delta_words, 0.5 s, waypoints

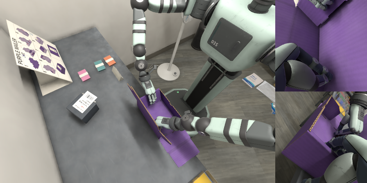R 81 696 377, 7 100 -6, 39 -8 -92, 61, tips 12 7 105, 18 78 105, 4 83 105, -11 90 102. L 119 716 200, -11 99 -11, 90 5 -44, 0, tips 8 -35 103, 16 -31 101, 4 -43 106, -10 -39 101. Base. Camera 1510, 0 86 50, 100 0 0

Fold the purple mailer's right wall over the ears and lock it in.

R left 7 down 1 near 8 ccw 7 tipleft 3 close 8t500508500i500500500m500500500r500499500 L right 3 down 9 tipright 1t506484494i500499500m501509496r501501499 B500500500
